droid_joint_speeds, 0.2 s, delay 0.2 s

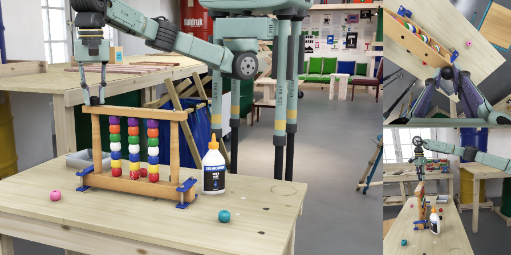R joints 35 108 -91 38 -78 104 -38, 876 -176 250, 0 0 -100, 66 -75 0, 24. Torso joints 612. Camera 1731 499 414, -88 -41 -23, -42 91 0

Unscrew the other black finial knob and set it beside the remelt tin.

[-0.03, -0.03, 0.06, -0.05, -0.08, 0.03, -2.24, 1.00, 0.000]
